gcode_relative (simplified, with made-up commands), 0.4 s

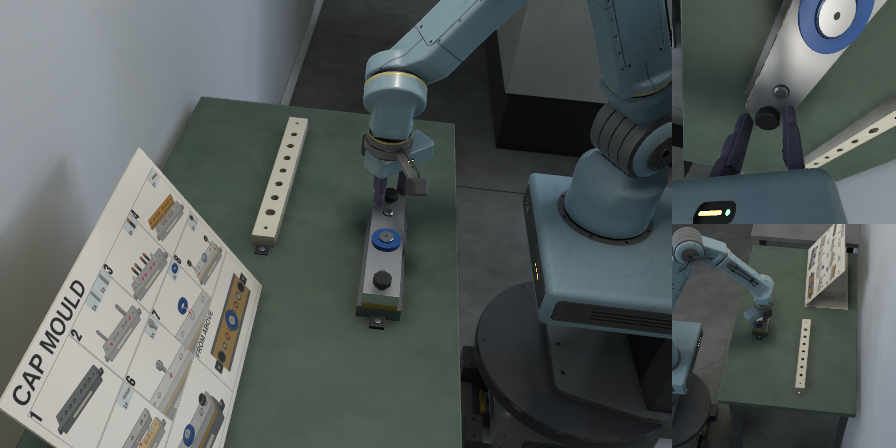R 463 162 70, 0 0 -100, 73 68 0, 36. Camera 470 983 724, 6 -75 -66, -99 -12 5

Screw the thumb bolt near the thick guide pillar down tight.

G91 G1 X-13.9 Y4.8 Z-0.5 A-0.3 B-0.4 C50.8 S36.2
